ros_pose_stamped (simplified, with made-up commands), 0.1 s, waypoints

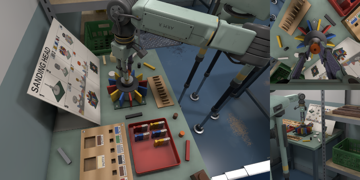R 730 -87 960, 0 0 -100, 94 33 0, 29. Base. Camera 939 286 1392, -34 -51 -79, -83 56 0
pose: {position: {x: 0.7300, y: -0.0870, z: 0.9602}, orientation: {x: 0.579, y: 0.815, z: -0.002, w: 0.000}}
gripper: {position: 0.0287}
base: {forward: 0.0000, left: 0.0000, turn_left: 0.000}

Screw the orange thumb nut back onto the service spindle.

pose: {position: {x: 0.7301, y: -0.0871, z: 0.9530}, orientation: {x: 0.579, y: 0.815, z: -0.002, w: 0.000}}
gripper: {position: 0.0201}
base: {forward: 0.0004, left: 0.0000, turn_left: 0.000}
